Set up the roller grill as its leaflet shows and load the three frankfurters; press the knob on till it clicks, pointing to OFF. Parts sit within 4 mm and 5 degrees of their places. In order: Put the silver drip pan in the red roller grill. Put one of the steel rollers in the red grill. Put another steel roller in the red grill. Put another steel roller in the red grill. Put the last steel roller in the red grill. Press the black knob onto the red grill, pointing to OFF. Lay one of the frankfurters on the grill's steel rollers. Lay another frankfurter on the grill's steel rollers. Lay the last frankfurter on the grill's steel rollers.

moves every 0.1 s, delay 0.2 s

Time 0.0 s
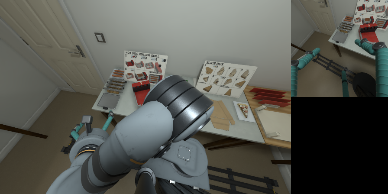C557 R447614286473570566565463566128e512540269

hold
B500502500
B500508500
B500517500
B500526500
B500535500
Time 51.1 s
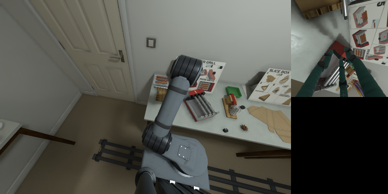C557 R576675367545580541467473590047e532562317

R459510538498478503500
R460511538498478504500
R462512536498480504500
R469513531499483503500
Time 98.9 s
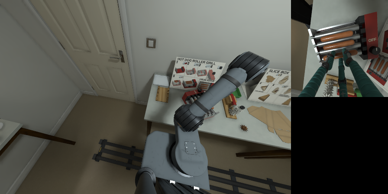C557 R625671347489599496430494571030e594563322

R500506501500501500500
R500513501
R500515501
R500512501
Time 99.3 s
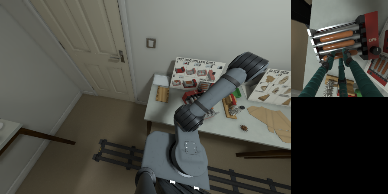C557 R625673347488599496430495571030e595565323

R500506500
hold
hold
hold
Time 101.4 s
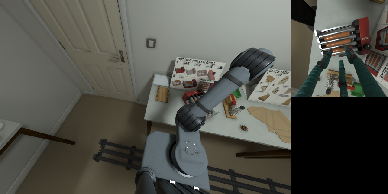C557 R626658347488599497430494571058e591558320

hold
hold
hold
hold
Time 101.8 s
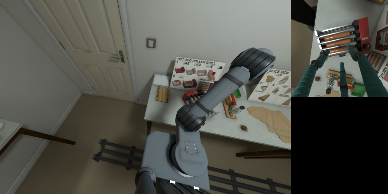C557 R626658347488599497430494571070e591558320

hold
hold
hold
hold
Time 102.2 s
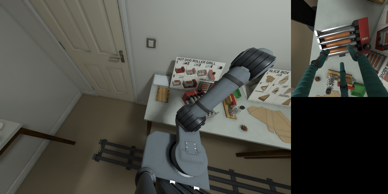C557 R626658347488599497430494571070e591558320

hold
hold
hold
hold
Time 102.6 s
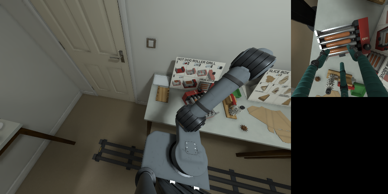C557 R626658347488599497430494571070e591558320

done
